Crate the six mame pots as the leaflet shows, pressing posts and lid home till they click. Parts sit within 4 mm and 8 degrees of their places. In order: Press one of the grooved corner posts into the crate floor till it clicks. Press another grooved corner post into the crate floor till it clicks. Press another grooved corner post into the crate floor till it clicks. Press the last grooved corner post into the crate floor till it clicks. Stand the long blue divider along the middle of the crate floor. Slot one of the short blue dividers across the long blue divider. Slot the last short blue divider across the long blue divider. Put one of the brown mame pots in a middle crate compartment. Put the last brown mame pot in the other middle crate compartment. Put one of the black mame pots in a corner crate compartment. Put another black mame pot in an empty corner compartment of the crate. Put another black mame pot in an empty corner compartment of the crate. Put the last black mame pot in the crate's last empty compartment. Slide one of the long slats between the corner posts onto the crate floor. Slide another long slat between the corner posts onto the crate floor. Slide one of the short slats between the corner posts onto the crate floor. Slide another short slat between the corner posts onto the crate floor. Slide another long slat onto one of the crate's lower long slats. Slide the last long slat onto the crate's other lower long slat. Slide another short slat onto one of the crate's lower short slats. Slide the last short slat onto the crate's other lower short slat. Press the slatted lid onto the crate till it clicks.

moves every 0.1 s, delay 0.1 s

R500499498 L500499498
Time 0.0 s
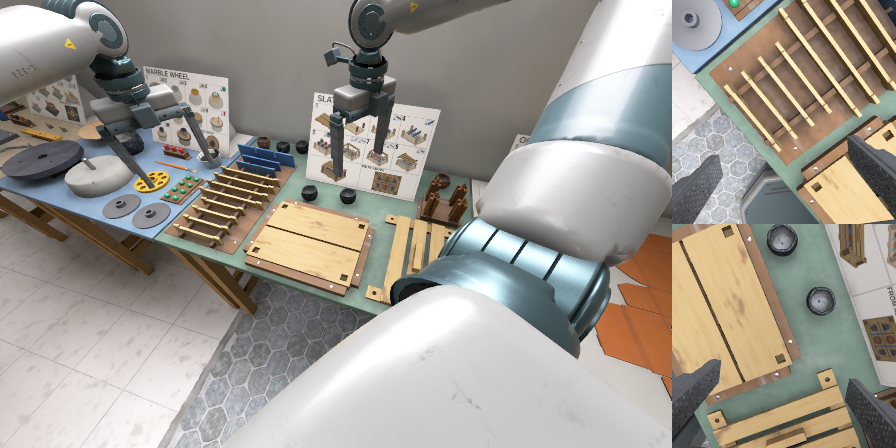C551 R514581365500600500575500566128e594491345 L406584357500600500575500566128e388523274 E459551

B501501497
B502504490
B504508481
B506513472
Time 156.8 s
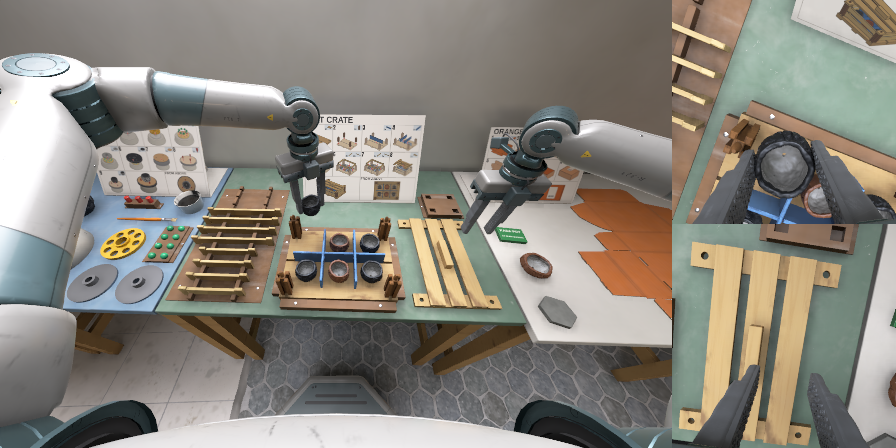C549 R592612342500600500600500497050e654548283 L481611361499600501586500552056e403528330 E500549

L496521461499481499500e492506498
L497525472499486500500
L498523483
L499516492500496500500
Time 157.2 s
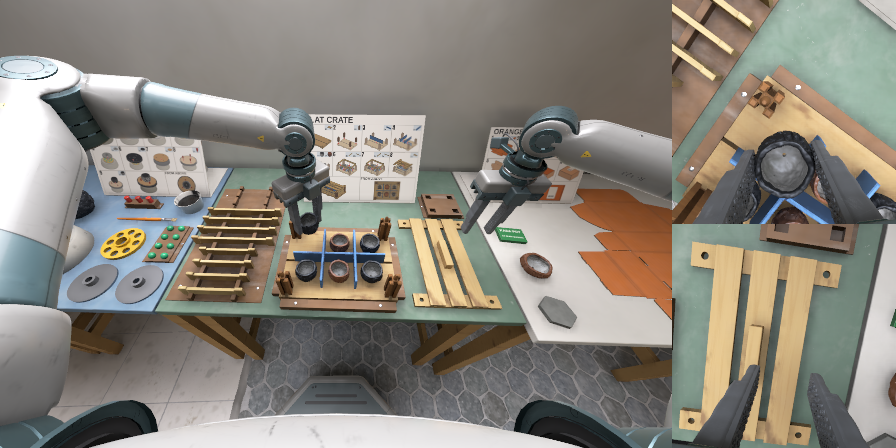C549 R592611342500600500600500497050e654548283 L480616348500600501572499570056e400529329 E500549

L499508496
hold
hold
hold
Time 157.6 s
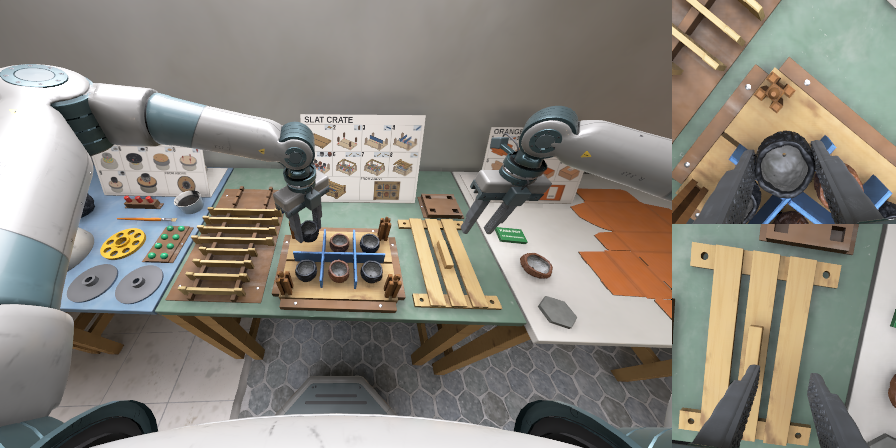C549 R592612342500600500600500497050e654548283 L480621346500600501569500572056e400531329 E500549

hold
L499505499
L499511499500499500500
L498519499
L498524499
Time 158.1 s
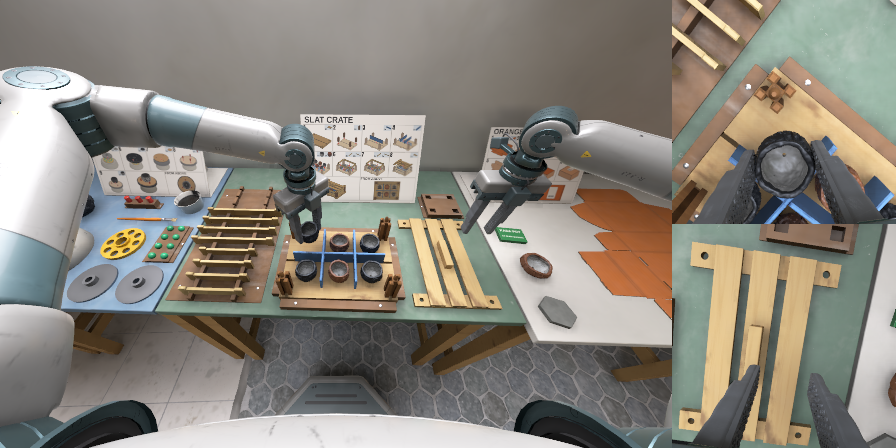C549 R592612342500600500600500497050e654548283 L480622346500600501569500572056e400532329 E500549

L499526500
L499525499
L500520499
L499515499
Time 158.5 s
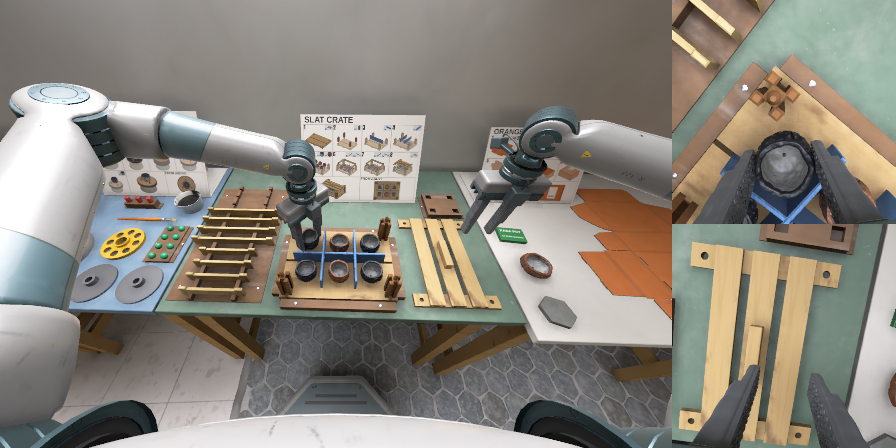C549 R592612342500600500600500497050e654548283 L480630347499600501569500573056e401537330 E500549

hold
L499503499
hold
hold
L499501499500500500510
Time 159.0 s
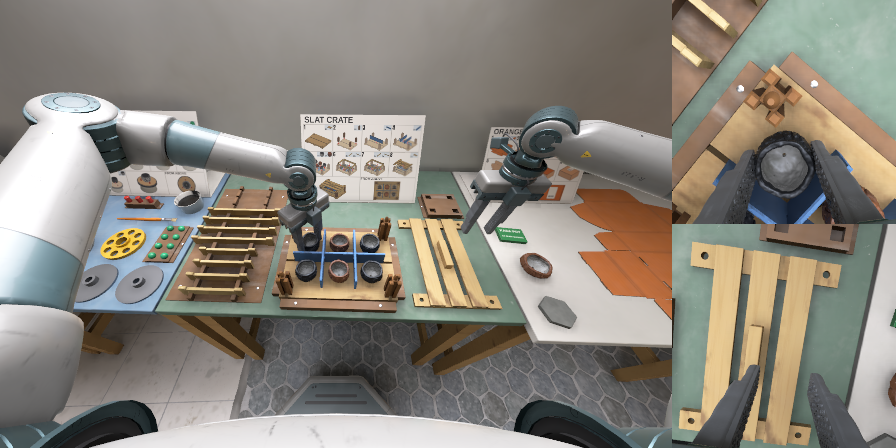C549 R592612342500600500600500497050e654548283 L480634347500600501569500573056e401540331 E500549

L499501499500500500506
hold
hold
L499493499
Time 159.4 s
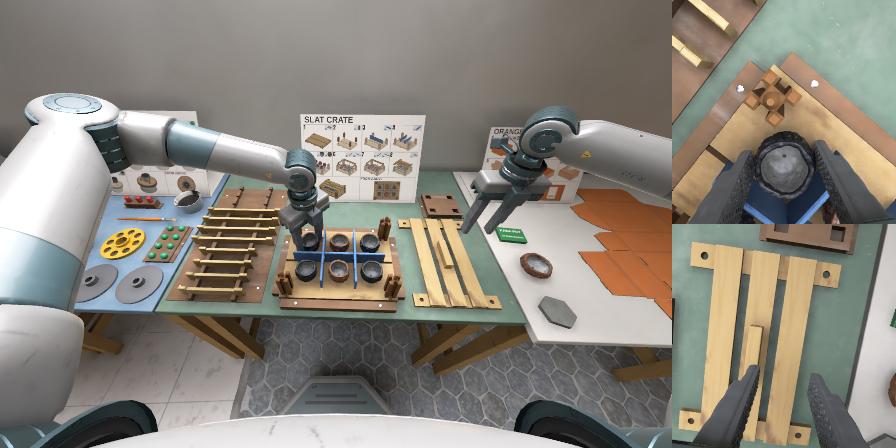C549 R592612342500600500600500497050e654548283 L480635347499600501569500573062e401540331 E500549

L499483498e501488499
L498469499e498480497
L496455499500499500500e494471494
L489446500500495500500e488468490
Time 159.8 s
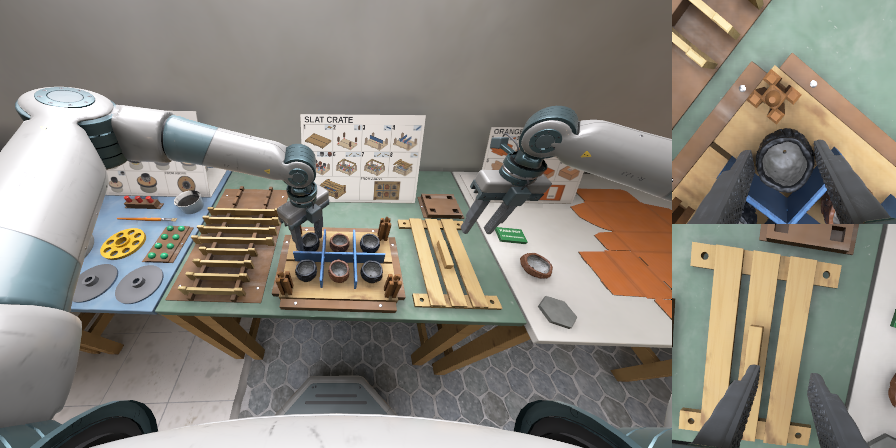C549 R592612342500600500600500497050e654548283 L480630346499600501569500573062e401537330 E500549

L478443502500491500500e477467484
L466449504500486500468e467472479
L456460505500482499500e462480476
L449472506500479500500
